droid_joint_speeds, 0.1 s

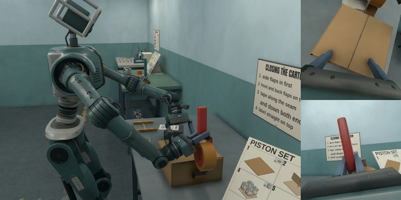R joints 62 64 -110 82 -84 -71 -19, 565 -403 251, 91 15 39, 10 -99 14, 22. L joints 61 -5 -74 55 -111 54 -21, 535 -173 129, 16 -56 -81, -96 -30 1, 109. Torso joints 451. Base. Camera 234 -1321 667, 12 95 -28, 99 -13 -1

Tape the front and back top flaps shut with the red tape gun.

[0.16, -0.12, -0.28, 0.06, 0.17, -0.13, -0.13, 1.00, -0.01, -0.02, 0.00, -0.05, 0.01, -0.02, -0.04, 0.01, 0.010, 0.000, 0.000, 0.00]
